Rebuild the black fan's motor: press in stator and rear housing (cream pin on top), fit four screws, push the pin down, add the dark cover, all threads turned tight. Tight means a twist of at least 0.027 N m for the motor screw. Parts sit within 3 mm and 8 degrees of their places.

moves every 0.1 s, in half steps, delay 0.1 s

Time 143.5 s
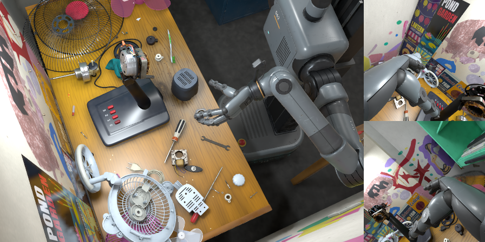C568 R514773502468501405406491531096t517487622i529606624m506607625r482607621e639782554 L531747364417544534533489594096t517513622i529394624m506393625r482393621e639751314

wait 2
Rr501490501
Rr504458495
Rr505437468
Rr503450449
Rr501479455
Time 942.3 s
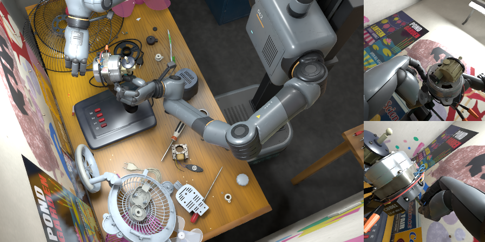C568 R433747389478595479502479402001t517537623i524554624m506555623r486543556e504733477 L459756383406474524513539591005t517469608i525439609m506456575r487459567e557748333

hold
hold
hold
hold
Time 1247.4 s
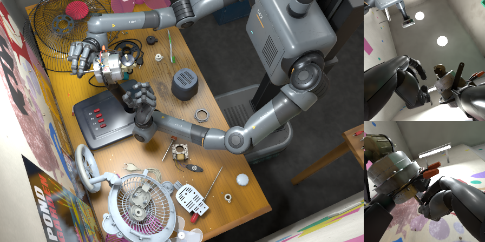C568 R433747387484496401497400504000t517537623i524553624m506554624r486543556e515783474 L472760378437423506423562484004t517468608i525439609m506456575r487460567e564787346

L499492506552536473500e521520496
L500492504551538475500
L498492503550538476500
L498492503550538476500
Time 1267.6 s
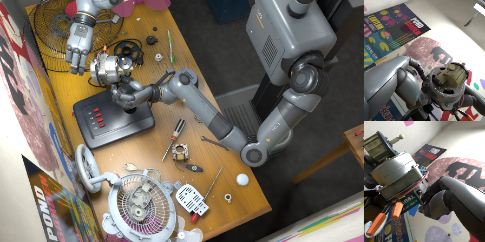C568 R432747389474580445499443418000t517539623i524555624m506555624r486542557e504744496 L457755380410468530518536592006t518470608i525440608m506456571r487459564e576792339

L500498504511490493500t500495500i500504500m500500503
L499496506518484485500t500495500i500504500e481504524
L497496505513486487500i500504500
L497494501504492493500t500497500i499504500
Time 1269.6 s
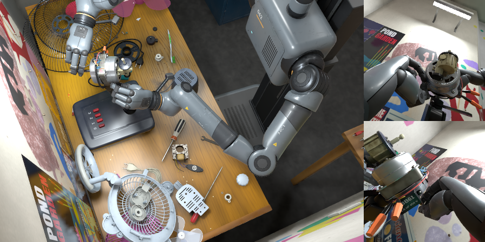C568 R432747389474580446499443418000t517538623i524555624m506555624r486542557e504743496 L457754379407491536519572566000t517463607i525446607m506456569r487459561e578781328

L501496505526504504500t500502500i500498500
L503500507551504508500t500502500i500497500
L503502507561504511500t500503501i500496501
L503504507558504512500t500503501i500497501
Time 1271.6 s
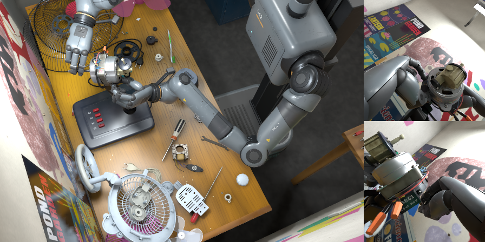C568 R432747389474580446499443418000t517538623i524555624m506555624r486542557e504743496 L457754380410468530518535592004t517468608i525440609m506456574r487460566e575792340

L495500501517490487500i499505500
L497500501509492489500t500497500i499505500
Lt500503501i499505500
Lt501500499i500503498
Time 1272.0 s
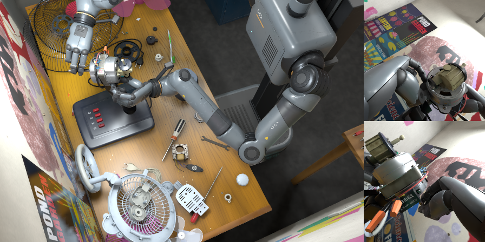C568 R432747390474580446499443418000t517538623i524555624m506555624r486542557e504743496 L457754380406473522515525596000t517463607i525446609m506456574r487460566e574793342

L497498501488500500500t501498499m500500499r500500499
L497498501468504499500t501495499i500503498m500500498r500500498
L498496499453506500500m500500497r500500497
L498494496449508499500
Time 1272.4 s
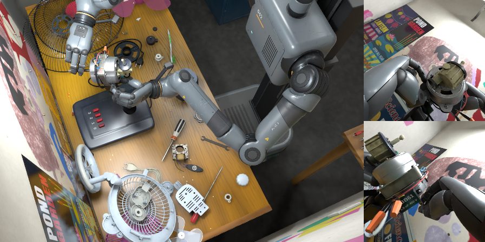C568 R432747390474580446499443418000t517538623i524555624m506555624r486542557e504743496 L457754380406477527517539591000t518464607i525446609m506456573r487460565e576790337

L497492498448508501500
L497492498448508501500t499494498i499505497m500500499r500499499e511454455
L497492501458506500500
Lt500493497i500506497m500500498r500500499
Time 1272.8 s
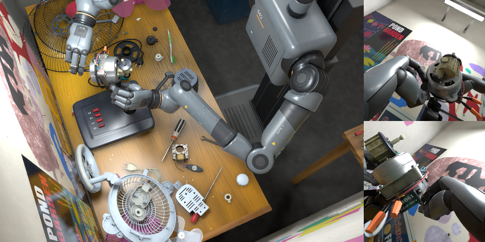C568 R432747389474580446499443418000t517538623i524555624m506555624r486542557e504744496 L457754379408489539521569569000t518464607i524447608m506456571r487459563e579782328

hold
Lt500491496m500500498r500500498
hold
L498496503497500501500t500495498i500503498r500500499
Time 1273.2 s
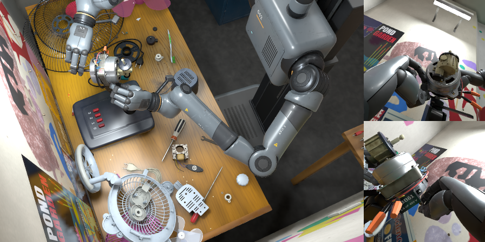C568 R432747389474580446499443418000t517538623i524555624m506555624r486542557e504744496 L457754379409491540521572566000t518465607i524447608m506456569r487459561e579781328

Lt501500500i500501500m500500501r500500501
L500496504512502503500t500501500i500499500
L501500505539504505500t500502500i500498500
L501502505559504508500t500503500i500496500
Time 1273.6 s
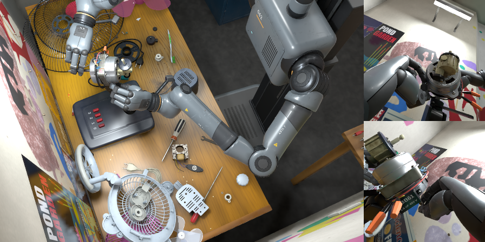C568 R432747389474580446499443418000t517538623i524555624m506555624r486542557e504744496 L457754379409487540521567571000t518465607i524447608m506456569r487459562e578784330

L501504505565504509500t500504500i500496500
L502504504551504508500t500505501i500496501e487532541
Lt500504501i500498500
L502500501506500501500i500499500
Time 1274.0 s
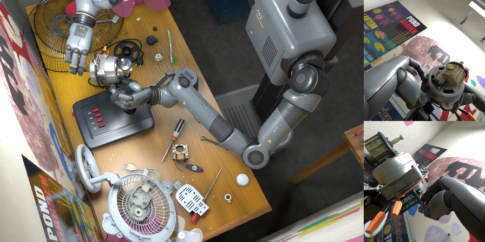C568 R432747389474580445499443418000t517538623i524555624m506555624r486542557e504743496 L457754380411468533521536591004t518469607i525442608m506456570r487459562e576791338

Lt500499500i500498500m500500501r500500502
Lt500498500m500500503r500501503
R503496499 L503498499505494496500t499495501i499504501m500500505r500501504
R503496502 L501498503516488489500t499500500i499504500
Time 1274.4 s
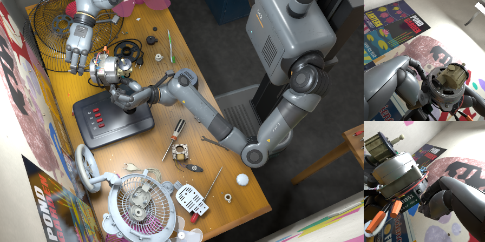C568 R432747389474580446499443418000t517538623i524555624m506555624r486542557e504743496 L457755380411468533521535591005t518470607i525441608m506456572r487460564e576792339

L498498503518486485500i500505500
R503496499 L496498502509490489500i499505500
Li500502500
Lt501493498i500504497m500500499r500500499
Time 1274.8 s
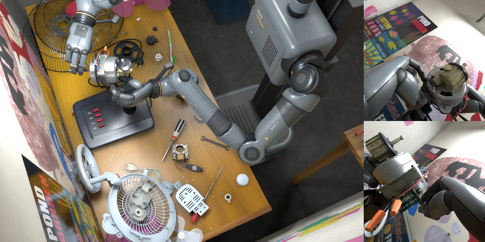C568 R432747390474580446499443418000t517538623i524555624m506555624r486542557e504743496 L456755380406473522515525596002t517470607i525447609m506456575r487460566e574793342

L499498502488500500500t502487495i499509493m500500497r500500497
L498496499468504499500t503482492i499513490
L498496499453508500500t502487494m500500497r500500497
L499494497449508499500t503486495i499514491m500500497r500500497
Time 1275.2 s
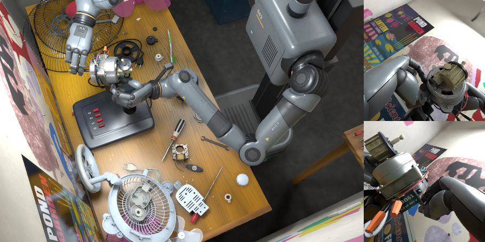C568 R432747389474580446499443418000t517538623i524555624m506555624r486542557e504743496 L456754380407477528517539590000t517465605i524447608m506456572r487460564e576789337

L499494497448506501500m500500497r500500497
L498494499448506501500t503486494m500500497r500500497
L497494501460506501500m500500497r500500497e508462467
L497496501479504499500
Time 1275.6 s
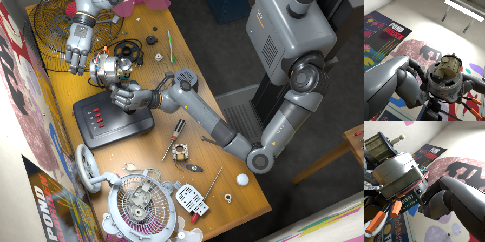C568 R432747389474580446499443418000t517538623i524554624m506555624r486542557e504743496 L456754379409488539521569570000t518465607i524448608m506456568r487460560e579782329

Lm500500497r500499498
hold
hold
L498496503497500501500t501492497i500507496
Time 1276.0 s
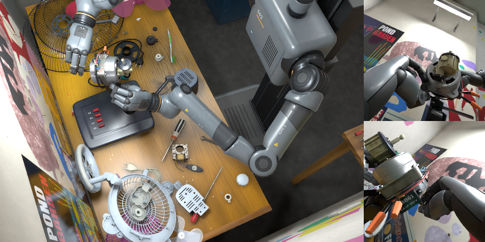C568 R432747389474580446499443418000t517538623i524554624m506555624r486542557e504743496 L456754379409491540522572566000t518465607i524448608m506456565r487459557e579781328

L498498503502500501500t500499500i500501500m500500501r500501501
L500500504524502503500t500501500i500499500
L501502505551504505500t500502500i500498500
L501504505563506508500t500503500i500497500
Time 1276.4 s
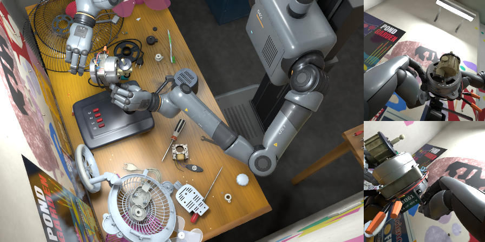C568 R432747389474580446499443418000t517538623i524555624m506555624r486542557e504743496 L456754379410485540522564574000t518465606i524447608m506456566r487460558e578785331

L502504504560504509500t500504500i500496500
L502502504538502507500t500505501
L502500501t500504501i500497500m500500501
Lt500500501i501496501m500501505r500500504
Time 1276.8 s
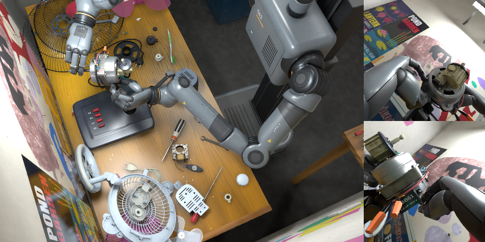C568 R432747389474580445499443418000t517538623i524555624m506555624r486542557e504743496 L457754380412468534522536591004t518470607i525443608m506456566r487460558e576792339

L503500499t499498501m500500506r500500505
Lm500500506r500500505
Lt500498500i500499500r500500504
L499498502508494495500t500494500i500505500m500500503r500500504
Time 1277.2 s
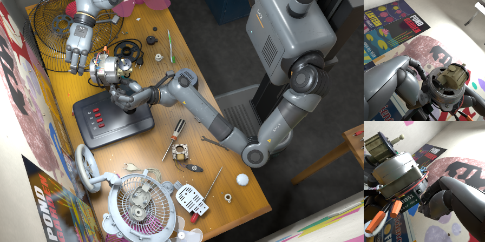C568 R432747389474580446499443418000t517538623i524555624m506555624r486542557e504743496 L457754380412468534522536591005t517469608i525440609m506456572r487460564e577792339

Rt504533484 L495496501517486487500e482502517
L495496501517484484500i500505500
L493494500509490489500i499505500
L494494499501496494500i500500499
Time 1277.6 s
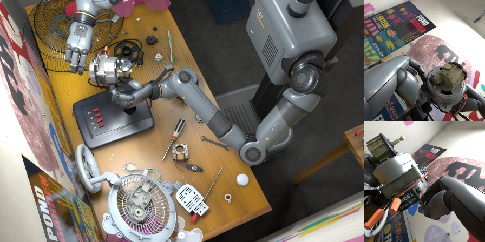C568 R432747390474580446498443418000t517538623i524554624m506554624r486542557e504743496 L456755380407473523517525595000t517466607i525444609m506456575r487460567e574793342

Rt505534482m500487493 L496496500499498497500t500497500i500500499
L496496502488500500500t500497501i500499500
L499494502468504502500t500497501
Rt505530484i499491495 L503492499453508500500t500497501
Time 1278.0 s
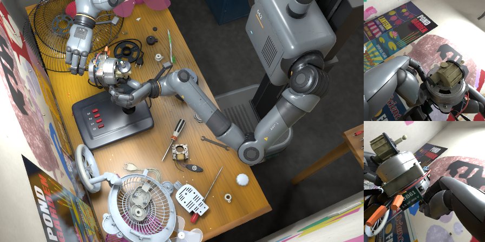C568 R431749389475580446498444417000t517541622i524550622m506551623r486542557e504744496 L455755379406476524516530594000t517462607i525444609m506456575r487460567e574791339

L503492499448508501500t500499499i500503499
L503490499448508501500t501497498i500505498m500500498r500499498
L502488501448510501500t501496497i500506497m500500497r500500497
L502490504460508501500t501495498m500500497r500500497e509460466
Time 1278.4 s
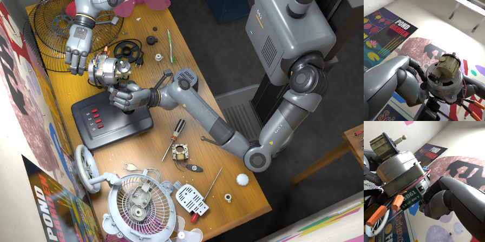C568 R431749389475580446498443418000t517542622i524550622m506551623r486542557e504744496 L455755379408487537521562576000t518462607i525445609m506456574r487460566e578784330

Ri499490496m500489494 L502492504478504501500t501493497m500500497r500500497
hold
Rt506530484 Lt501496498m500500498r500499498
R505486503t506531484i499489495
